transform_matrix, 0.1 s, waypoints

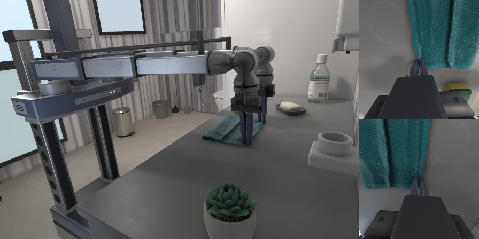R 920 -78 875, 3 0 -100, 100 3 3, 5. L 915 115 875, 1 0 -100, -100 -3 -1, 3. Camera 1125 -721 1183, -54 77 -32, 83 55 -8
right matrix: -0.026 0.999 0.030 0.920 1.000 0.026 -0.003 -0.078 -0.004 0.030 -1.000 0.875; gripper: 0.005
left matrix: 0.028 -1.000 0.008 0.915 -1.000 -0.028 0.002 0.115 -0.002 -0.008 -1.000 0.875; gripper: 0.003

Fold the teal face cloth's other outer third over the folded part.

right matrix: -0.026 0.995 0.097 0.915 1.000 0.025 0.018 -0.080 0.016 0.098 -0.995 0.874; gripper: 0.007
left matrix: 0.027 -0.996 0.080 0.910 -0.999 -0.028 -0.020 0.115 0.022 -0.080 -0.997 0.873
